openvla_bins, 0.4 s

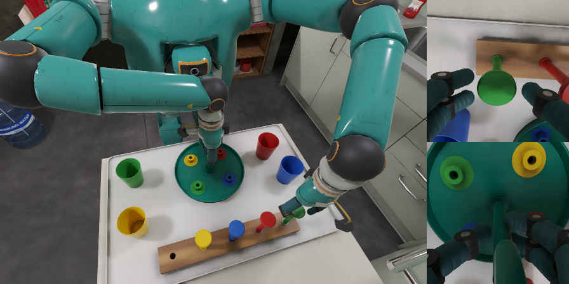R -8 38 619, -2 58 81, -15 -81 57, 13, tips 0 -15 145, 12 15 147, -12 14 146. L 208 165 507, -4 60 80, -96 20 -20, 45, tips 0 32 146, 12 -30 147, -12 -30 147. Base. Camera 628, 4 -60 -80

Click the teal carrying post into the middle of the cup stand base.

130 109 103 128 128 128 122 128 112 128 128 143 128 128 144 128 128 129 130 128 128 129 37 128 122 128 128 133 128 128 133 128 128 128 128
